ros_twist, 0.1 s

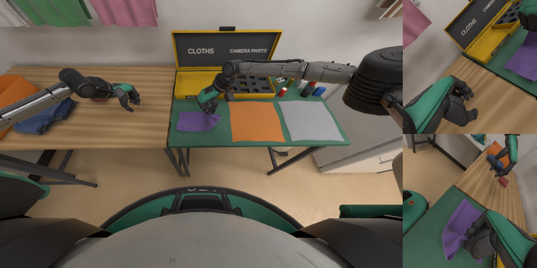R 487 -33 82, -1 -16 -99, 5 99 -16, 0, tips 16 31 124, 20 45 124, 3 44 124, -13 47 121, -28 49 110. L 483 290 128, 0 1 -100, -97 26 1, 27, tips 15 -26 124, 21 -67 126, 4 -67 125, -13 -68 122, -27 -70 109. Base. Head 0 57. Camera 90 0 567, 50 0 -87, 0 -100 0

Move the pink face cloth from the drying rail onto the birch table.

right_twist: {linear: {x: -0.001, y: 0.049, z: 0.017}, angular: {x: -0.18, y: 0.01, z: 0.00}}
right_gripper: {position: 0.000}
right_thumb: {thumb_x: 0.000, thumb_y: 0.000, thumb_z: 0.000}
right_index: {index_x: 0.000, index_y: 0.000, index_z: 0.000}
right_middle: {middle_x: 0.000, middle_y: 0.000, middle_z: 0.000}
right_ring: {ring_x: 0.000, ring_y: 0.000, ring_z: 0.000}
right_little: {little_x: 0.000, little_y: 0.000, little_z: 0.000}
left_twist: {linear: {x: 0.000, y: 0.000, z: 0.000}, angular: {x: 0.00, y: 0.00, z: 0.00}}
left_gripper: {position: 0.026}
left_thumb: {thumb_x: 0.000, thumb_y: 0.000, thumb_z: 0.000}
left_index: {index_x: 0.000, index_y: 0.000, index_z: 0.000}
left_middle: {middle_x: 0.000, middle_y: 0.000, middle_z: 0.000}
left_ring: {ring_x: 0.000, ring_y: 0.000, ring_z: 0.000}
left_little: {little_x: 0.000, little_y: 0.000, little_z: 0.000}
cmd_vel: {linear: {x: 0.000, y: 0.000}, angular: {z: 0.00}}
head: {pan: 0.00, tilt: 0.00}
